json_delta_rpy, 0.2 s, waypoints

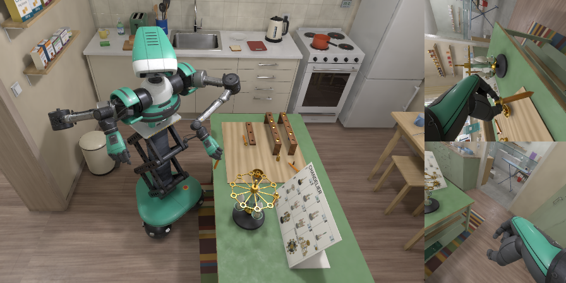R 330 -397 380, 12 22 -97, 86 -50 -1, 16, tips 15 25 125, 15 68 125, 6 44 74, -10 40 66, -21 38 59. L 473 55 167, 36 54 -76, -82 57 1, 3, tips 15 -33 125, 16 -56 126, 7 -45 64, -10 -43 57, -22 -42 52. Base. Camera 1152 -787 1278, -48 55 -68, 73 68 4

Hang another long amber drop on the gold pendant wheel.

{"right": {"position": {"x": 0.0, "y": -0.6, "z": -0.2}, "thumb": {"thumb_x": 0.1, "thumb_y": 0.1, "thumb_z": 0.0}, "index": {"index_x": -0.4, "index_y": -0.7, "index_z": -0.1}, "middle": {"middle_x": -0.1, "middle_y": -0.4, "middle_z": -0.3}, "little": {"little_x": 0.2, "little_y": 0.0, "little_z": 0.1}}, "left": {"position": {"x": 23.7, "y": 3.5, "z": 29.1}, "rotation": {"roll": 1.1, "pitch": -1.2, "yaw": -2.1}, "grip": 0.00, "thumb": {"thumb_x": 0.7, "thumb_y": -8.5, "thumb_z": -2.5}, "index": {"index_x": 1.8, "index_y": 8.7, "index_z": -2.3}, "middle": {"middle_x": -0.1, "middle_y": 0.0, "middle_z": -0.5}, "ring": {"ring_x": 0.0, "ring_y": -0.1, "ring_z": -0.1}, "little": {"little_x": 0.7, "little_y": 0.3, "little_z": -0.6}}, "base": {"forward": 0.0, "left": -0.4, "turn_left": 0.0}}
